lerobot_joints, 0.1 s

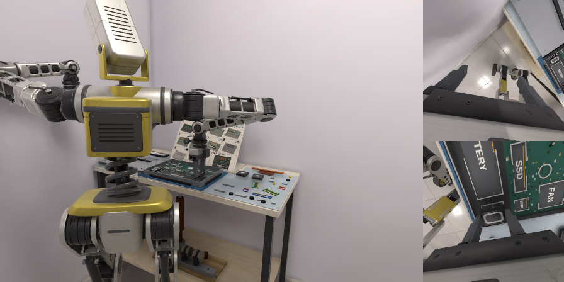R joints 85 78 -113 141 67 -74 12, 255 -267 55, 0 0 -100, 81 -59 0, 49. L joints 130 65 -111 114 -69 98 -133, 371 290 294, 0 0 -100, 0 -100 0, 110. Torso joints 367. Base. Camera -816 -156 427, 97 -15 -20, -15 -99 3
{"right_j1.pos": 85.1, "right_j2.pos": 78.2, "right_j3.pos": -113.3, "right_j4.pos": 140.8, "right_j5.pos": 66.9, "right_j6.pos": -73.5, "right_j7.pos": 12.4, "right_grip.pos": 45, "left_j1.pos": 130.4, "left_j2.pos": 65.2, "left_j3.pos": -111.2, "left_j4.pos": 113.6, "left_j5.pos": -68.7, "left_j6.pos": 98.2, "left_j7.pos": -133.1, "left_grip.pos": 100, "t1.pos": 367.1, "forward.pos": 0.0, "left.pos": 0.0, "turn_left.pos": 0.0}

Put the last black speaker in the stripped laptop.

{"right_j1.pos": 84.5, "right_j2.pos": 77.1, "right_j3.pos": -113.6, "right_j4.pos": 140.4, "right_j5.pos": 65.5, "right_j6.pos": -73.9, "right_j7.pos": 13.6, "right_grip.pos": 37, "left_j1.pos": 130.4, "left_j2.pos": 65.2, "left_j3.pos": -111.2, "left_j4.pos": 113.6, "left_j5.pos": -68.7, "left_j6.pos": 98.1, "left_j7.pos": -133.1, "left_grip.pos": 100, "t1.pos": 367.1, "forward.pos": 0.0, "left.pos": 0.0, "turn_left.pos": 0.0}
